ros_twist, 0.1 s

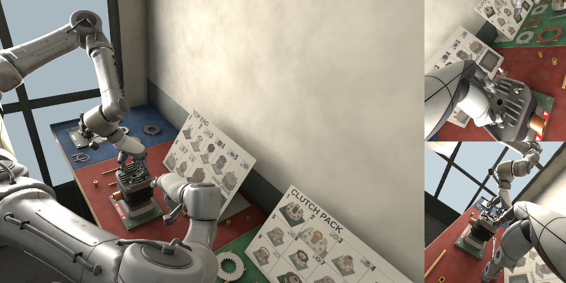R 450 -214 1096, 0 34 -94, 0 94 34, 74, tips 9 -10 133, 16 112 134, 7 47 81, -11 43 71. L 460 10 1029, -1 1 -100, -81 58 1, 26, tips 14 -20 134, 17 -78 135, 7 -47 71, -11 -45 62. Base. Camera 155 -748 1757, 53 62 -58, 80 -59 11

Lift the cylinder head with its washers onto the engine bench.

right_twist: {linear: {x: 0.000, y: 0.000, z: 0.000}, angular: {x: 0.00, y: 0.00, z: 0.00}}
right_gripper: {position: 0.073}
right_thumb: {thumb_x: 0.000, thumb_y: 0.000, thumb_z: 0.000}
right_index: {index_x: 0.000, index_y: 0.000, index_z: 0.000}
right_middle: {middle_x: 0.000, middle_y: 0.000, middle_z: 0.000}
right_ring: {ring_x: 0.000, ring_y: 0.000, ring_z: 0.000}
left_twist: {linear: {x: 0.000, y: 0.000, z: 0.000}, angular: {x: 0.00, y: 0.00, z: 0.00}}
left_gripper: {position: 0.011}
left_thumb: {thumb_x: 0.000, thumb_y: 0.000, thumb_z: 0.000}
left_index: {index_x: 0.000, index_y: 0.000, index_z: 0.000}
left_middle: {middle_x: 0.000, middle_y: -0.010, middle_z: -0.010}
left_ring: {ring_x: 0.000, ring_y: -0.008, ring_z: -0.009}
cmd_vel: {linear: {x: 0.000, y: 0.000}, angular: {z: 0.00}}
